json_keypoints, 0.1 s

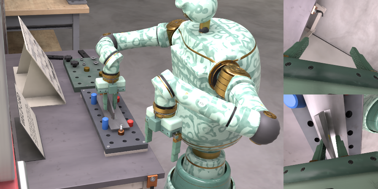R 419 -90 70, 0 1 -100, -100 0 0, 26. L 390 400 196, -1 0 -100, -34 94 0, 110. Base. Camera 842 1433 965, -30 -83 -47, -95 31 6
{"right": {"points": [419.4, -91.2, 190.0, 442.5, -90.1, 70.0, 396.5, -89.8, 69.9]}, "left": {"points": [391.3, 399.4, 315.6, 368.1, 460.7, 196.0, 412.7, 338.6, 195.3]}, "base": [0.0, 0.0, 0.000]}

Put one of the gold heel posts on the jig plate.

{"right": {"points": [419.7, -90.6, 202.4, 442.6, -89.6, 82.4, 396.6, -89.4, 82.5]}, "left": {"points": [391.5, 399.3, 315.8, 368.2, 460.6, 196.1, 412.8, 338.5, 195.5]}, "base": [0.1, 0.0, 0.000]}
